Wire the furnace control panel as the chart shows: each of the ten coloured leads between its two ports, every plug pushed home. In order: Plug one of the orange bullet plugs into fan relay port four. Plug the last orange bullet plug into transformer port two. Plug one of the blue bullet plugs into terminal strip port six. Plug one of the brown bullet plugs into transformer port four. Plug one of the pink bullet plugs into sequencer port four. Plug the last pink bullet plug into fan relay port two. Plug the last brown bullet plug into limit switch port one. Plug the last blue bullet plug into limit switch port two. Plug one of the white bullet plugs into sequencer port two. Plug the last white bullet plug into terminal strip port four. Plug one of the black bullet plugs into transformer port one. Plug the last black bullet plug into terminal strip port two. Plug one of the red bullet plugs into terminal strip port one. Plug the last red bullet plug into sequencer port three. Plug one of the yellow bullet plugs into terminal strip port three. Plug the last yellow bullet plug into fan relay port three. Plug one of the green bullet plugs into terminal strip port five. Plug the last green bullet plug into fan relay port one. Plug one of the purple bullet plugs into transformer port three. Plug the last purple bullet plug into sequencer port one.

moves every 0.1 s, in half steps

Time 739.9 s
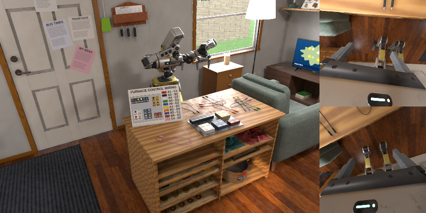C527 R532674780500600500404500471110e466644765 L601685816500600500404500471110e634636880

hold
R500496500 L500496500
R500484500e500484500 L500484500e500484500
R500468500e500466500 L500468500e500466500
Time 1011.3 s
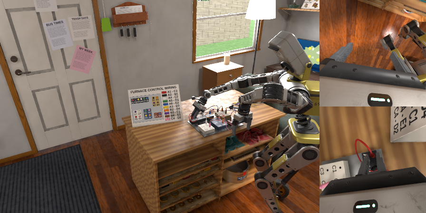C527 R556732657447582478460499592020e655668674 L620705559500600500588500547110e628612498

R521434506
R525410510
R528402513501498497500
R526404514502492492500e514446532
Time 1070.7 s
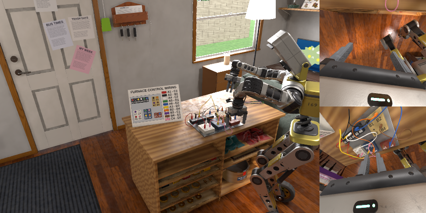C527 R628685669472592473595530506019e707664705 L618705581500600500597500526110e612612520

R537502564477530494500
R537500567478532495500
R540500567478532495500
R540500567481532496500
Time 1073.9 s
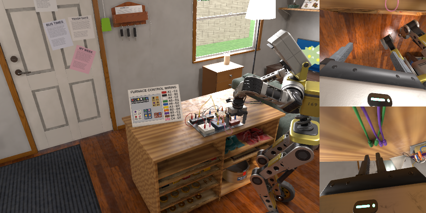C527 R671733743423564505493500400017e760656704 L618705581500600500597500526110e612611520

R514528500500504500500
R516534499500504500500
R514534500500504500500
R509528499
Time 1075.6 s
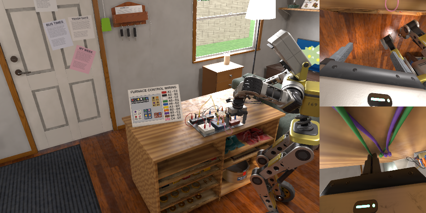C527 R674742745424564508490500401002e759664702 L618705580500600500597500526110e612611520

R499500524e493522497
R501502512500500500521
hold
hold
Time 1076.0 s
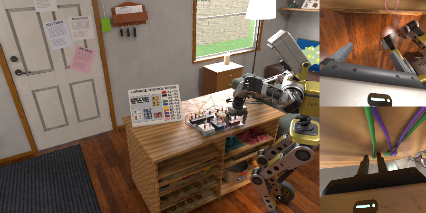C527 R674742749424564508490500401023e758667702 L618705581500600500597500526110e612611520

hold
R494498502
R482500502
R478500503
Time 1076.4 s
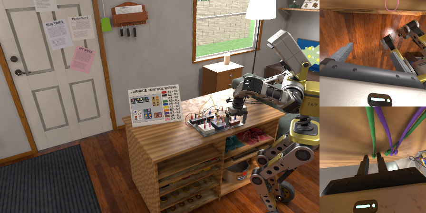C527 R672742749424564508490500401023e757668702 L618705581500600500597500526110e612611520

R482500502
R488500501e496514498
R494502499
hold
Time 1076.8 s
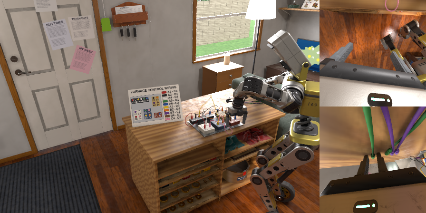C527 R670742749424564508490500401023e756670702 L618705581500600500597500526110e612612520

hold
R498498501500500500477
hold
hold
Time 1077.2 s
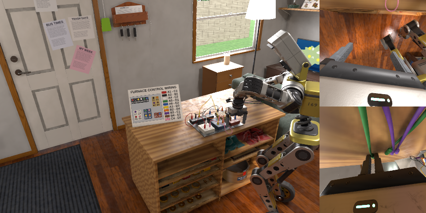C527 R669742749424564508490500401011e756670702 L618705581500600500597500526110e612612520

hold
hold
hold
R500500500500500500514
R500500500500500500506
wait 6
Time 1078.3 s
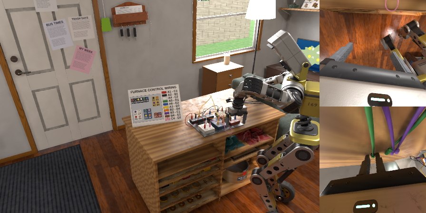C527 R669742749424564508490500401017e756670702 L618705581500600500597500526110e612612520

R498500501
R494500502
R493500500500500500483
hold
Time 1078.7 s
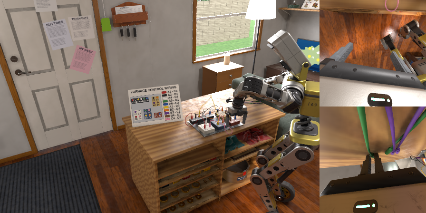C527 R668742749424564508490500401011e755670702 L618705581500600500597500526110e612612520

hold
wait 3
R499470498502496499500
R497436495505492497500
R495408489511484495500
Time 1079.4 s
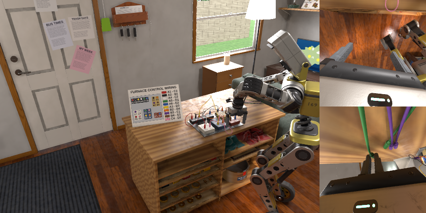C527 R668735749424565507492502400011e757665703 L618705581500600500597500526110e612612520

R491398479514478493500
R488394479518476491500
R487394477521476491500
R489394476521478491500
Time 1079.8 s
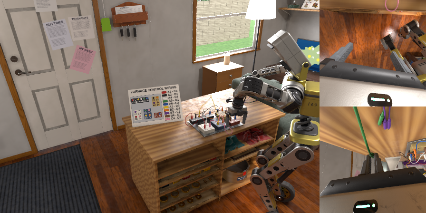C527 R666716745427569504507513401011e761649704 L618705581500600500597500526110e612612520

R489394476519478490500
R489394476519478490500
R490394478521480488500
R490394481521480488500
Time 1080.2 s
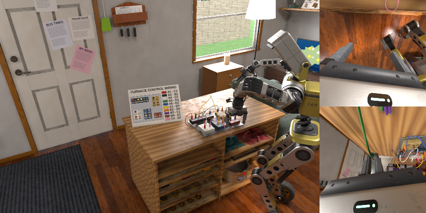C527 R664690739433574504527529408011e763640702 L618705581500600500597500526110e612612520

R490394481521480488500
R491396482523482487500
R493394486523484487500e444578525
R495398489523486487500e418572528
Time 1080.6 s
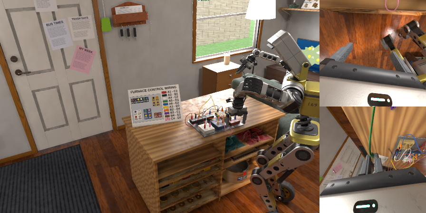C527 R662667736439579508541541419011e758650705 L618705581500600500597500526110e612611520

R494402492523486487500
R493402493522486486500
R493394493523484485500
R494390492525484483500
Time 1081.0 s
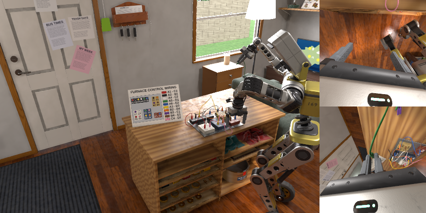C527 R661645734446582516554549432011e737653710 L618705581500600500597500526110e612611520

R496392491525486483500e425430506 Le501500502
R496398493523488485500e458410499
R499404498522490486500e485402491
R497406499520490487500e489400483
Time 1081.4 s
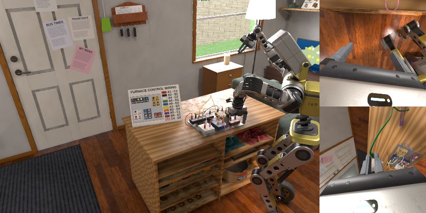C527 R660623733454585525566552446011e726635710 L618705581500600500597500526110e612611520

R493400504523488487500e483396475
R492410506521490488500e481410472
R495450503e491450482
R499486503503498498500
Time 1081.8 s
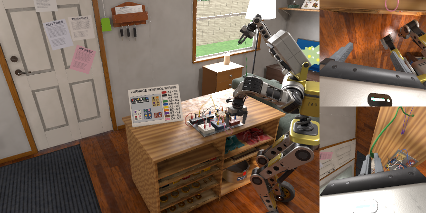C527 R659606733459585534573552457011e723618705 L618705580500600500597500526110e612611520

hold
R500500500
hold
hold
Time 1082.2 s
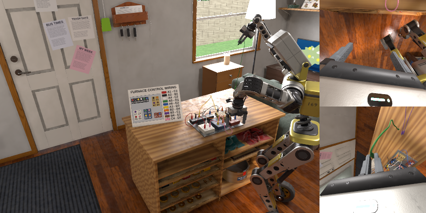C527 R659606734459585533574552458011e723617705 L618705580500600500597500526110e612611520

hold
hold
hold
hold
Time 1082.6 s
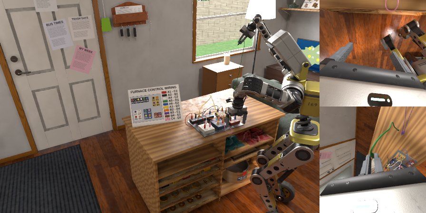C527 R659606734459585533574552457011e723618705 L618705581500600500597500526110e612611520

hold
hold
hold
hold
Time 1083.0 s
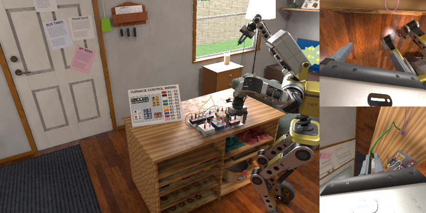C527 R659606734459585533574552457011e723618705 L618705581500600500597500526110e612611520

hold
hold
hold
hold
